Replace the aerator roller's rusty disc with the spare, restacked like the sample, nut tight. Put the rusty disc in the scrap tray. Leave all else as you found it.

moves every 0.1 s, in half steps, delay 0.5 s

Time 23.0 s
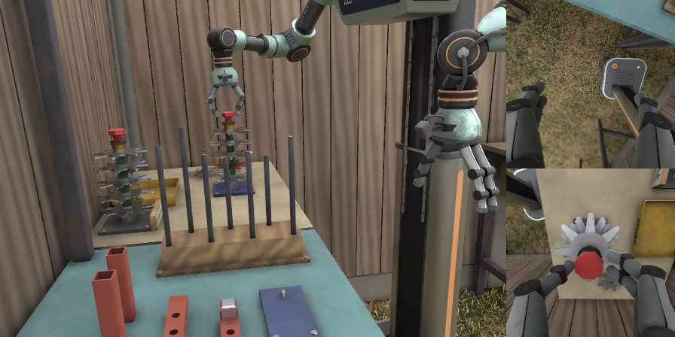C515 R475539578501600500401500485046t500468645i512531647m488531647e539486626 L583560415500600500465500594126t500575645i512426647m488426647e647460392

R503498500500606500500
R502498499500610500500
R503500500501608502500
R501500502501586502500
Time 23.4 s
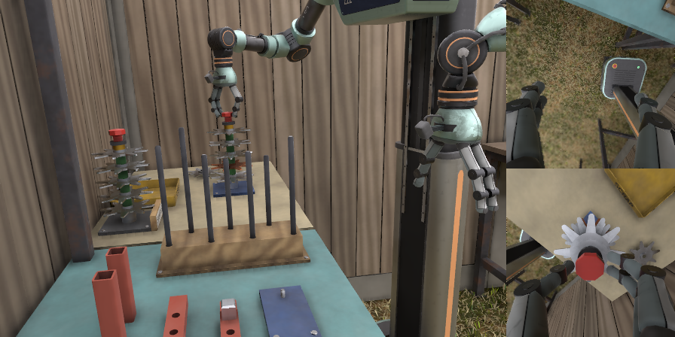C515 R475539579500600500425500566047t500467645i512531647m488531647e539486626 L583560414500600500465500594126t500575645i512426647m488426647e647460392

R503498500500542500500
hold
hold
hold
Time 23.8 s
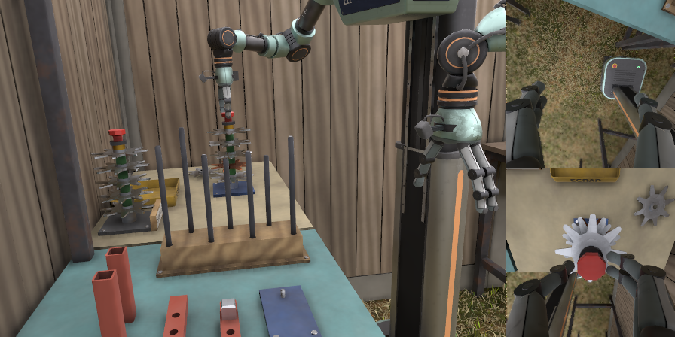C515 R475539578500600500494500600047t500467645i512531647m488531647e539486626 L583560414500600500465500594126t500575645i512426647m488426647e647460392

Rt500505500i500495500m500495500
hold
Ri500495500m500495500
R501498502498498501500t500505500i500495500m500499500
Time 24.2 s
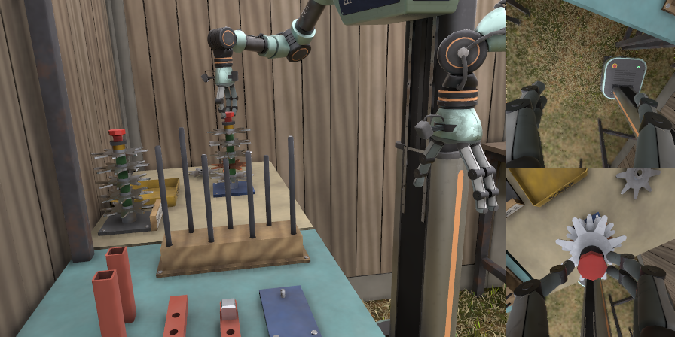C515 R475539578500600500532500595047t500467645i512531647m488531647e539486626 L583560414500600500465500594126t500575645i512426647m488426647e647460392

Rt500505500i500500499
R502498499500498500500t500505499i500496499m500495499
Rt500515495i500487497m500485496
R501500502500492500500t500525489i500478493m500477492
R501498502500458500500t500527488i500476492m500475491
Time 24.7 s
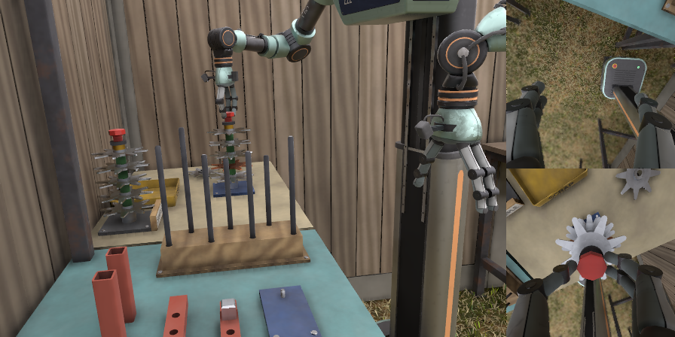C515 R475539579500600500532500595039t500472645i512527647m488528647e539486626 L583560414500600500465500594126t500575645i512426647m488426647e647460392

R503498500500420500500t500527488m500475492
R500498500500400500500t500527489i500478493m500476493
R501498502500396500500t500526489i500479493m500477493
R501498502498392501500
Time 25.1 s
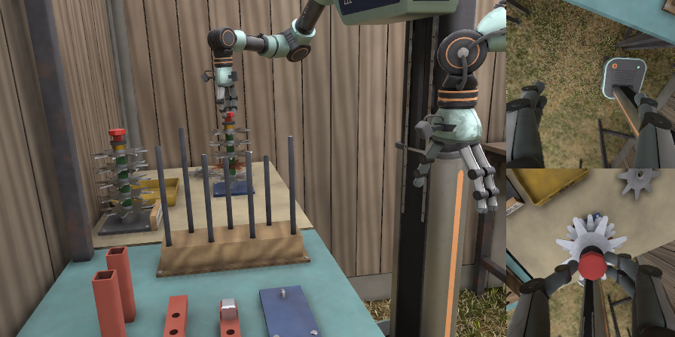C515 R475539578500600500530500595035t500474645i512526646m488527647e539486626 L583560414500600500465500594126t500575645i512426647m488426647e647460392

R500498503498392501500
R498498501500392500500t500525490i500480494m500478493
R497498502500392500500i500481494
R497498502500394500500m500479493
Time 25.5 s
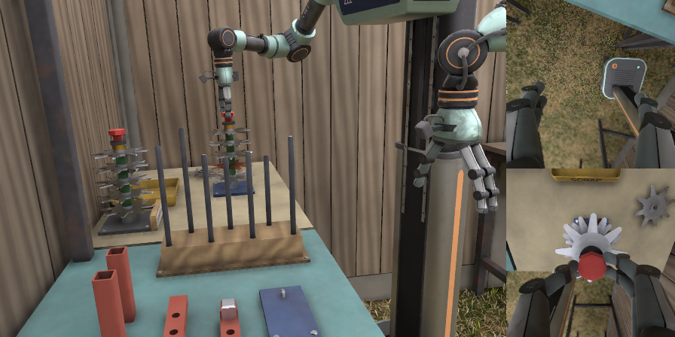C515 R476539578500600500474500596034t500475645i512525646m488526647e539486626 L583560414500600500465500594126t500575645i512426647m488426647e647460392

R497498502500392500500i500482494
R497498502500392500500
R496498501500392500500i500483495m500481494
R496498501500394500500
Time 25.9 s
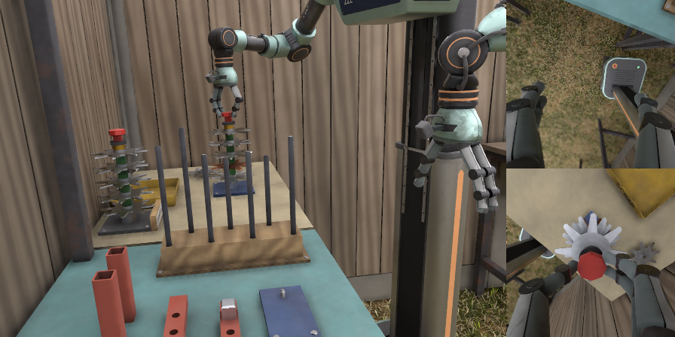C515 R476539578500600500413500549034t500474645i512524646m488526647e539486626 L583560414500600500465500594126t500575645i512426647m488426647e647460392

R496498501498392501500
R496498501498392501500
R494498499500390500500t500525490
R494498499500392500500
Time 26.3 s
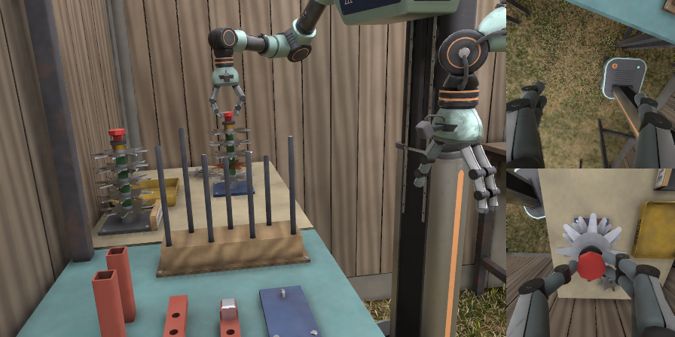C515 R476539578501600500404501473034t500474645i512524646m488525646e539486626 L583560414500600500465500594126t500575645i512426647m488426647e647460392

R493498498500392500500
R493498498500390500500
R493498498498390501500
R495498496498390501500
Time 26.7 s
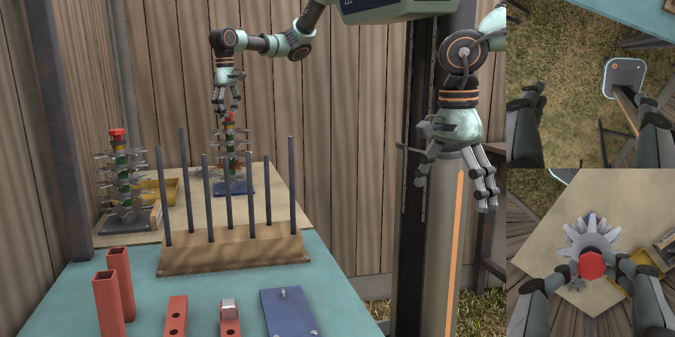C515 R476539579500600500450500413034t500474645i512524646m488525647e539485627 L583560415500600500465500594126t500575645i512426647m488426647e647460392

R495498496500394500500
R495498496500392500500
R496498495498394501500
R496498495498390501500
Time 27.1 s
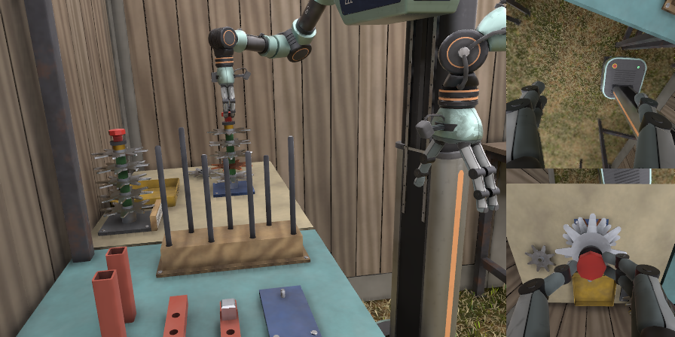C515 R476539579501600500527500404034t500474645i512524646m488525646e539486626 L583560415500600500465500594126t500575645i512426647m488426647e647460392

R498498494498392501500
R498498494498392501500
R498498494500400500500
R499498496500438500500
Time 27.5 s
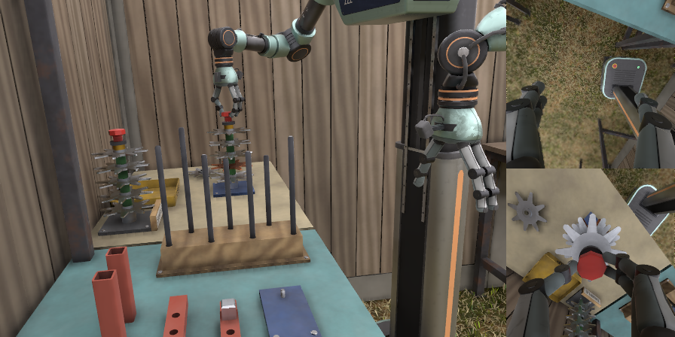C515 R476539579501600500587500450034t500474645i512524646m488526647e539486626 L583560415500600500465500594126t500575645i512426647m488426647e647460392

R501498494498476501500
hold
hold
R502498499500500500500
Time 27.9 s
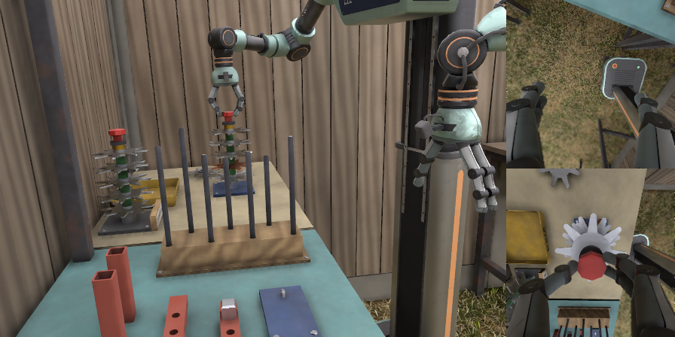C515 R476539579500600500596500527034t500474645i512524646m488526647e539485627 L583560415500600500465500594126t500575645i512426647m488426647e647460392

hold
hold
hold
R503498500500500500500
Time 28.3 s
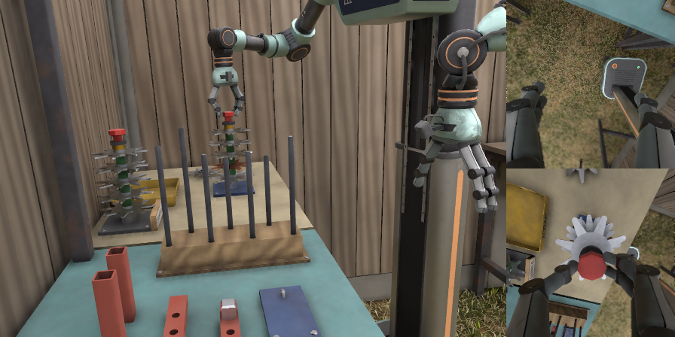C515 R475539579500600500590500544034t500474645i512525647m488526647e539485626 L583560415500600500465500594126t500575645i512426647m488426647e647460392

hold
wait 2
Rt500523492
R502498499498502501500t500511497i500491498m500491498
R502498496t500499500i500501500m500500501
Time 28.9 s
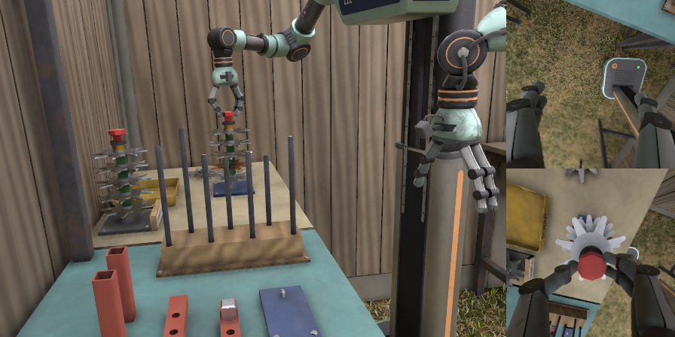C515 R475539579501600501589499545034t500474645i512525647m488526647e539485626 L583560415500600500465500594126t500575645i512426647m488426647e647460392

R501498494500502503500t500498500i500502500m500502500
Rt500497500i500503500m500503500
R500500497500502500500t500497500i500503500m500503499
R502500499500510500500t500497500i500503500m500503500
R502498499500544500500m500502500
R503498500500580500500
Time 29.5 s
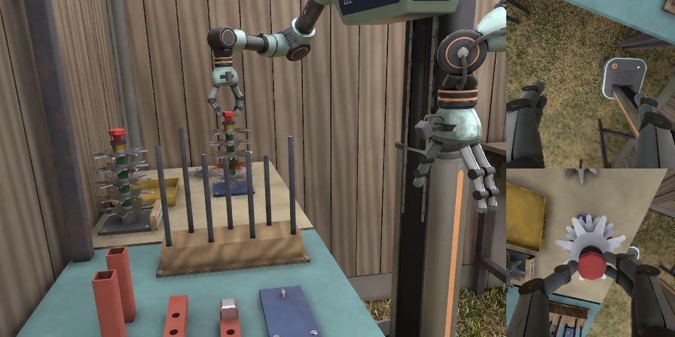C515 R476539579500600500590499544036t500473645i512525647m488527647e539485627 L583560415500600500465500594126t500575645i512426647m488426647e647460392

R501498502500598500500
R501498502500604500500i500501500
R503498500500606500500t500499500
R503500500501606502500
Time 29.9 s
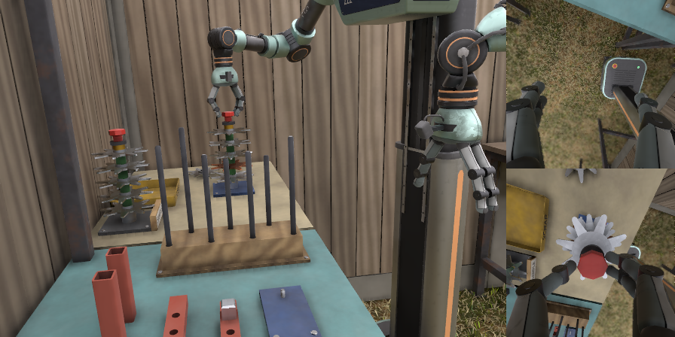C515 R475539578500600500591500541043t500470645i512530647m488530647e539486626 L583560414500600500465500594126t500575645i512426647m488426647e647460392

R501500502501606502500
R501498502500608500500
R501498502500608500500
R503498500500606500500t500499501
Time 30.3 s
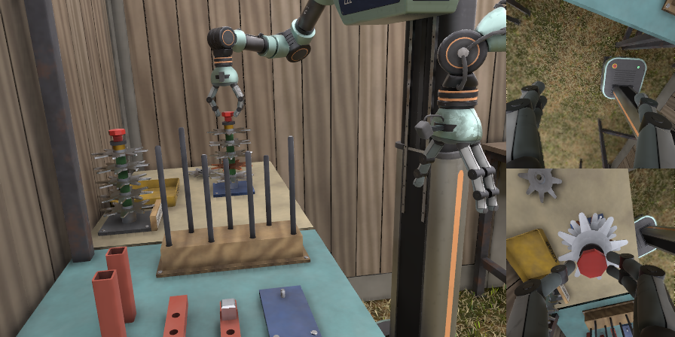C515 R475539578500600500597500476045t500469645i512531647m488531647e539486626 L583560414500600500465500594126t500575645i512426647m488426647e647460392

R503498500498608501500
R503498500501606502500
R503498500500606500500
R500498500500608500500
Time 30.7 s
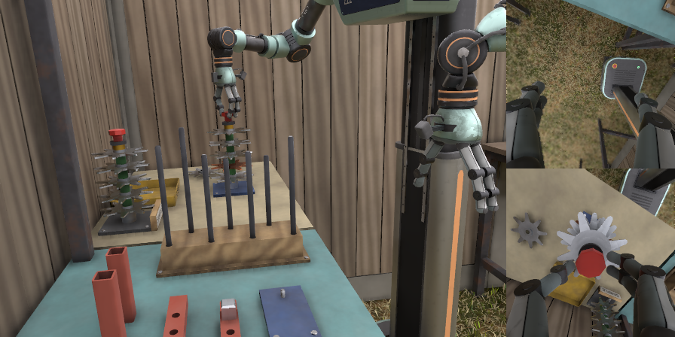C515 R475539578500600501560500420046t500468645i512531647m488531647e539486626 L583560414500600500465500594126t500575645i512426647m488426647e647460392

R501500502500606500500
R503500500500608500500
R503498500500608500500
R501498502501608502500
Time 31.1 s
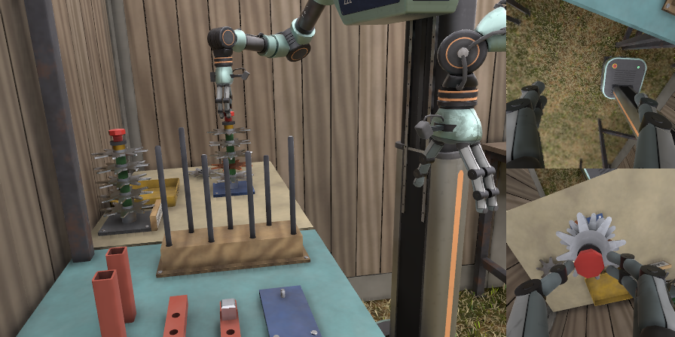C515 R475539579500600500477500403047t500467646i512531647m488531647e539486626 L583560414500600500465500594126t500575645i512426647m488426647e647460392

R501498502501606502500
R502498499500606500500
R502498499500606500500
R503498500500606500500
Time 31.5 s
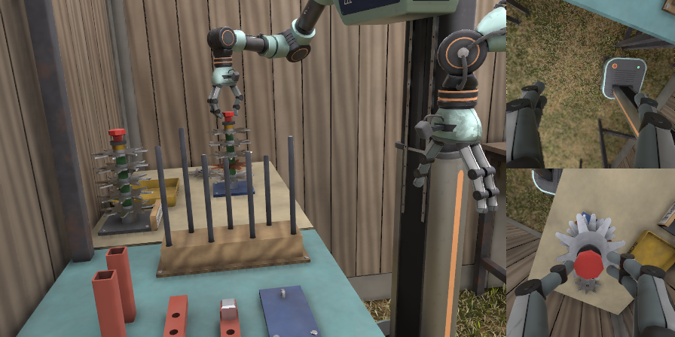C515 R475539578501600500415501448047t500467646i512531647m488531647e539486626 L583560414500600500465500594126t500575645i512426647m488426647e647460392

R503498500501608502500
R501498502501606502500
R501500502498608501500
R501500502498608501500
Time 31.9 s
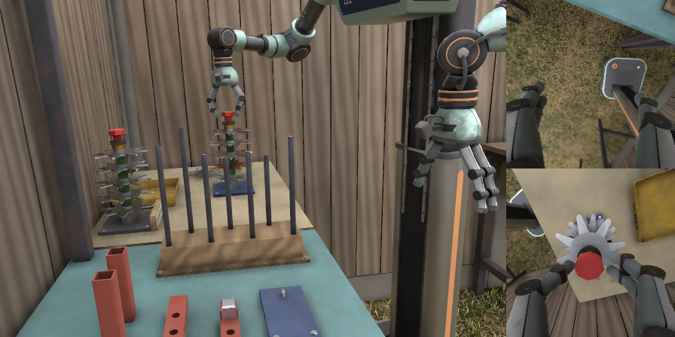C515 R475539578500600500401500515047t500467646i512531647m488531647e539486626 L583560414500600500465500594126t500575645i512426647m488426647e647460392

R503498500500606500500
R503498500500600500500
R501498502500564500500
R501498502500524500500
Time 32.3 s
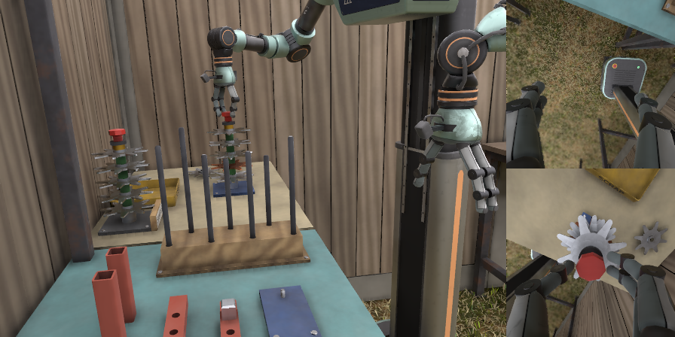C515 R475539578500600500440500580047t500467646i512531647m488531647e539486626 L583560414500600500465500594126t500575645i512426647m488426647e647460392

hold
hold
Rt500505500i500495500m500495500
Rt500506500m500494500
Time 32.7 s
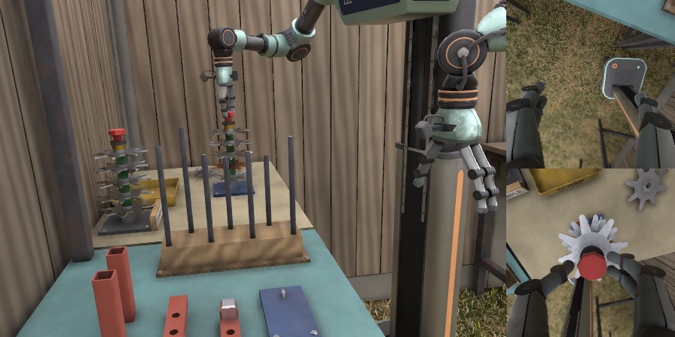C515 R475539578500600500514500599047t500467646i512531647m488531647e539485626 L583560414500600500465500594126t500575645i512426647m488426647e647460392

R503498500500498500500i500494500
Rt500506500i500494500m500499500
R502500499500498500500t500506499i500496499m500495499
Rt500517494i500488496m500486496
